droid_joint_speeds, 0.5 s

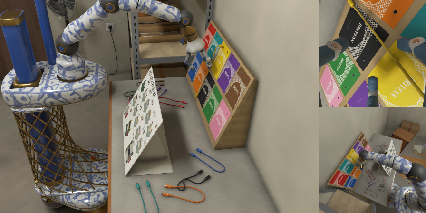R joints 26 43 22 70 -13 48 -6, 701 -136 236, 37 0 -93, 93 0 37, 75, tips 0 -46 147, 39 23 147, -39 23 147. Torso joints 582. Base. Camera 328 -1496 963, 10 81 -57, 99 -12 -1

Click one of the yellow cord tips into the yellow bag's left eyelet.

[-0.05, 0.12, -0.02, -0.18, -0.02, 0.06, 0.00, 0.60, 0.000, 0.022, 0.000, -0.020, -0.013, 0.000, 0.020, -0.012, 0.000, 0.000, 0.000, 0.000, 0.000]
